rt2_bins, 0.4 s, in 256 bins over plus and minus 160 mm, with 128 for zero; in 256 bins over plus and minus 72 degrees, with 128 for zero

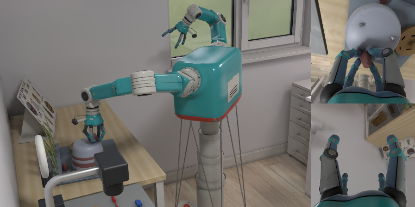R 329 -278 434, 64 1 -76, 53 72 46, 126, tips 0 -73 123, 72 0 123, 0 72 123, -72 0 123. L 338 557 153, 0 2 -100, 97 23 1, 26, tips 0 25 123, 15 0 122, 0 -14 123, -23 0 122. Base. Camera -674 1853 920, 44 -82 -35, -89 -46 -5

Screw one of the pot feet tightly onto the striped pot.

0 128 128 128 128 128 128 0 128 128 128 128 128 128 128 128 128 128 128 128 131 125 135 127 128 165 187 128 128 128 133 128 128 128 122 128 128 128 129 128 128 128
